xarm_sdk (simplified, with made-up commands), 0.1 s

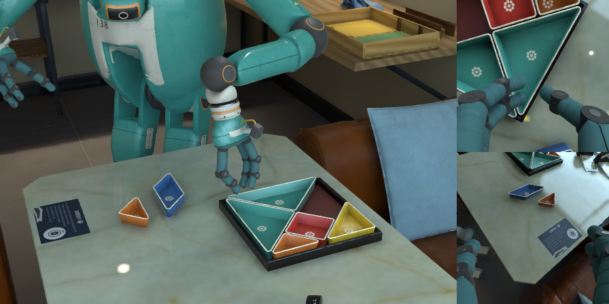R 438 -52 939, 0 73 -68, 97 16 17, 126, tips 0 -75 146, 12 74 147, -12 74 147. L 436 457 798, 10 23 -97, 95 -33 2, 16, tips 0 17 145, 12 -16 146, -12 -16 146. Base. Camera 1499 909 1441, -82 -37 -44, -40 92 -3
right.set_servo_cartesian([438.0, -51.7, 939.4, 165.8, -45.6, 109.5])
right.set_gripper_position(850)
right.move_thumb(0.0, -74.9, 145.6)
right.move_index(11.5, 73.6, 146.7)
right.move_middle(-11.5, 73.6, 146.7)
left.set_servo_cartesian([435.5, 457.4, 798.4, 179.1, -14.5, 71.3])
left.set_gripper_position(106)
left.move_thumb(0.0, 16.8, 144.9)
left.move_index(11.5, -15.9, 146.2)
left.move_middle(-11.5, -16.1, 146.3)
base.move(0.0, 0.0, 0.0)

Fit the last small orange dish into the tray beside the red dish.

right.set_servo_cartesian([437.7, -51.6, 938.7, 165.9, -45.6, 109.5])
left.set_servo_cartesian([448.6, 404.5, 798.1, 178.9, -13.1, 64.8])
left.set_gripper_position(108)
left.move_thumb(0.0, 16.9, 144.8)
left.move_index(11.5, -15.8, 146.1)
left.move_middle(-11.5, -16.2, 146.2)
base.move(-0.1, -0.1, 0.0)
